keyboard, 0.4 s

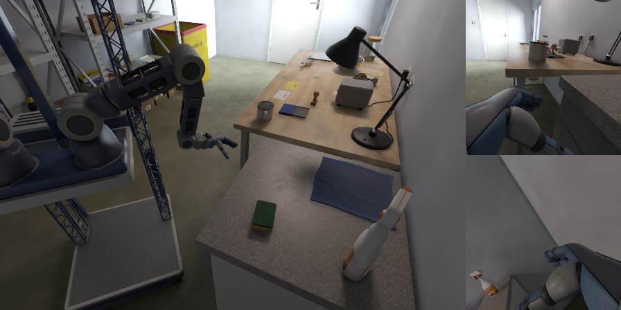R -467 346 175, 93 14 34, 34 5 -94, 81, tips 13 -10 103, 18 89 104, 3 90 105, -11 90 102. L -6 661 832, 76 56 -31, -38 0 -93, 81, tips 12 10 103, 18 -89 104, 3 -90 105, -11 -90 102. Camera 1513, 0 64 77, 100 0 0

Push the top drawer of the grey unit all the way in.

esc
